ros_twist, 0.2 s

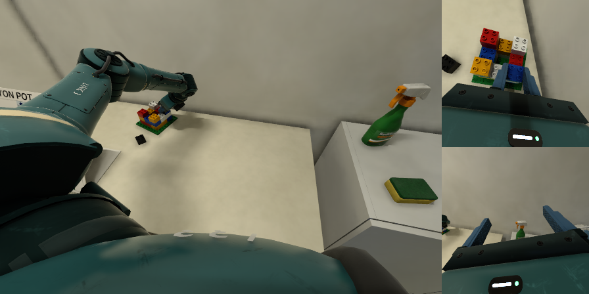R 456 -237 1280, 89 45 -7, 45 -84 30, 110. L 526 608 806, -2 69 -72, 100 3 1, 30. Base. Head 33 48. Camera 95 43 1300, 56 37 -74, 55 -84 0

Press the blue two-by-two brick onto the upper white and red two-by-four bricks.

right_twist: {linear: {x: 0.000, y: 0.000, z: 0.000}, angular: {x: 0.00, y: 0.00, z: 0.00}}
right_gripper: {position: 0.110}
left_twist: {linear: {x: -0.060, y: 0.175, z: 0.000}, angular: {x: 0.00, y: 0.00, z: 0.00}}
left_gripper: {position: 0.000}
cmd_vel: {linear: {x: 0.000, y: 0.000}, angular: {z: 0.00}}
head: {pan: 0.00, tilt: 0.00}
